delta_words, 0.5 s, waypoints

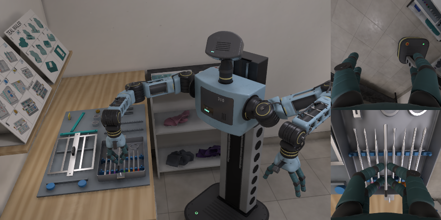R -269 917 1129, 0 100 1, 100 0 9, 3, tips 19 -9 131, 19 9 131, -19 9 131, -19 -10 131. L 384 869 884, 0 100 0, -67 0 74, 112, tips 19 66 131, 19 -66 131, -19 -66 131, -19 66 131. Base. Camera 980, -3 51 86, 100 6 0

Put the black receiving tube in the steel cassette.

R left 1 down 2 tipaway 0 close 3t500508497i500488494m500488494r500512495 L right 0 B500500500
